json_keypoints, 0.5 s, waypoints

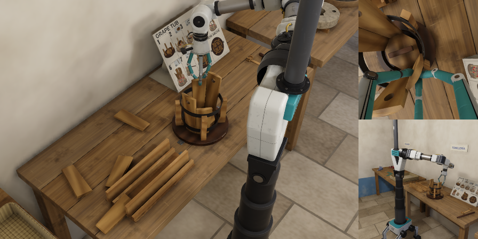R 407 -439 180, -7 12 -99, 44 -89 -14, 7, tips 0 -17 199, 6 4 197, -4 4 198. Base. Camera -142 960 1459, 30 -64 -71, -91 -42 0
{"arm": {"points": [415.8, -453.4, 298.9, 401.5, -426.7, 182.0, 413.3, -450.6, 178.2], "thumb": [0.0, -17.1, 198.5], "index": [5.8, 3.5, 196.7], "middle": [-4.2, 3.8, 197.6]}, "base": [0.0, 0.0, 0.000]}

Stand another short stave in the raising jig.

{"arm": {"points": [415.6, -453.1, 285.0, 401.0, -426.1, 168.2, 412.8, -449.9, 164.3], "thumb": [1.0, 4.2, 190.6], "index": [-7.7, -14.9, 187.7], "middle": [-1.0, -8.8, 193.7]}, "base": [-0.1, 0.1, 0.000]}
